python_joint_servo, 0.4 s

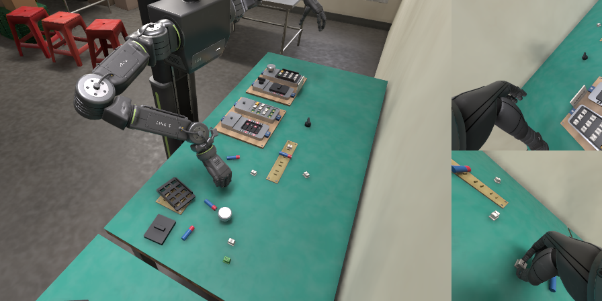R joints 88 77 -121 121 30 -45 76, 449 -322 18, 0 0 -100, 100 -4 0, 6, tips 13 26 104, 13 52 105, 5 36 62, -8 34 55, -18 33 50. L joints -62 64 90 126 89 -81 10, 328 464 264, 0 0 -100, -100 0 0, 81, tips 13 10 103, 18 -89 104, 3 -90 105, -11 -90 102, -24 -88 86. Torso joints 695. Base. Camera 811 -768 763, -43 55 -72, 79 62 0
right.servo_j([1.540, 1.347, -2.114, 2.113, 0.527, -0.788, 1.329])
right.gripper.move(0.006)
right.move_thumb(0.013, 0.026, 0.104)
right.move_index(0.013, 0.052, 0.105)
right.move_middle(0.005, 0.036, 0.062)
right.move_ring(-0.008, 0.034, 0.055)
right.move_little(-0.018, 0.033, 0.050)
left.servo_j([-1.087, 1.111, 1.578, 2.203, 1.548, -1.418, 0.175])
left.gripper.move(0.081)
left.move_thumb(0.013, 0.010, 0.103)
left.move_index(0.018, -0.089, 0.104)
left.move_middle(0.003, -0.090, 0.105)
left.move_ring(-0.011, -0.090, 0.102)
left.move_little(-0.024, -0.088, 0.086)
torso.move(0.695)
base.move(0.000, 0.000, 0.000)

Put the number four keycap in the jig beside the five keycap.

right.servo_j([1.588, 1.376, -2.094, 2.154, 0.604, -0.822, 1.254])
right.gripper.move(0.002)
right.move_thumb(0.013, 0.027, 0.105)
right.move_index(0.014, 0.048, 0.105)
right.move_middle(0.005, 0.037, 0.062)
left.servo_j([-1.087, 1.110, 1.579, 2.204, 1.548, -1.419, 0.174])
